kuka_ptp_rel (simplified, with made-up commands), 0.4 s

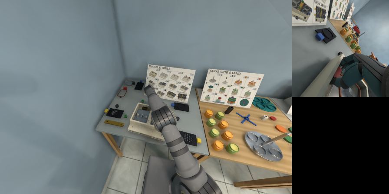R joints -43 58 -25 61 -8 88 118, 499 155 64, -11 0 -99, -7 -100 1, 27, tips 14 17 104, 21 58 105, 3 54 104. Torso joints 580. Base. Camera 16 177 694, 69 15 -71, 21 -98 0

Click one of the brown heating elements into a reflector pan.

PTP_REL {A1 -0.29, A2 -1.54, A3 -0.30, A4 0.67, A5 -0.29, A6 0.69, A7 -0.40}
GRIP(12.0)
SET_torso({t1 0.9})
